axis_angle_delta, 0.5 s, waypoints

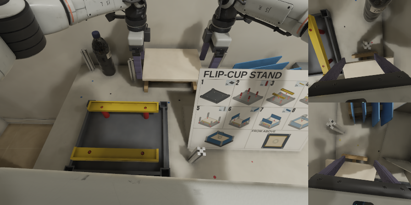R 611 -191 925, 0 0 -100, -100 -3 0, 115. L 604 87 925, 0 0 -100, 100 3 0, 115. Base. Head 3 56. Camera 141 4 1331, 56 3 -83, 5 -100 0

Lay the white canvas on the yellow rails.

right position: -0.2 1.7 10.2; rotation: 0.76 0.03 0.65 3.0; gripper: 11.5
left position: -0.2 -1.6 10.2; rotation: -0.89 -0.01 -0.45 3.3; gripper: 11.5
base: 0.0 0.0 0.0
head: 0.0 -0.1
